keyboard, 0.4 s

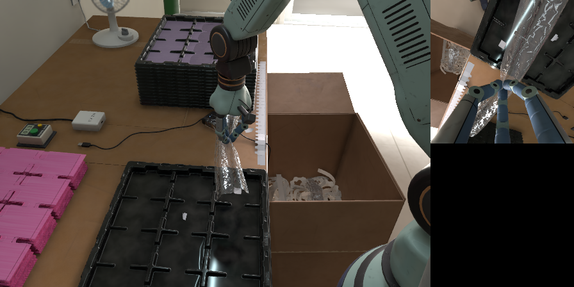R 34 550 682, -1 100 1, -100 -1 8, 0, tips 0 -7 149, 7 5 148, -7 5 148. Camera 1428, 0 64 77, 100 0 0

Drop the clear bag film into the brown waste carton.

> d89 r2 w40 i1 z13
